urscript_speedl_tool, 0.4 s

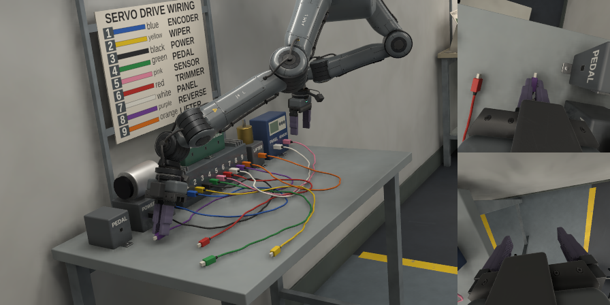R 212 564 2281, -8 100 4, 54 1 84, 94. L -232 562 1396, -23 90 -36, -83 1 55, 11. Base. Camera 1411, -3 27 96, 99 11 0

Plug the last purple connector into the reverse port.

speedl(in_tool([0.000, 0.000, 0.000, 0.00, 0.00, 0.00]), a=5) # right
rq_move(0) # right
speedl(in_tool([0.015, -0.046, -0.174, -0.20, 0.00, 0.39]), a=5) # left
rq_move(255) # left
set_base([0.000, 0.000, 0.000])
